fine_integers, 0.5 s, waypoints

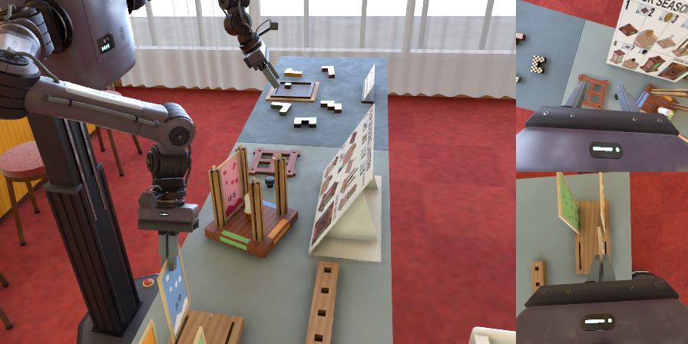R 430 -423 1037, 5 -43 -90, -99 -10 -1, 4. L 473 321 1135, 49 12 -87, 24 -97 0, 58. Base. Camera 828 -1044 1694, -25 80 -54, 96 27 -6
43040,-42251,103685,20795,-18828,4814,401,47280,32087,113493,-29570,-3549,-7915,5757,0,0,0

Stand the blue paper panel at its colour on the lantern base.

47627,-26093,113172,24912,-14077,5856,1,47354,32209,113424,-29579,-3553,-7910,5757,2,2,-4
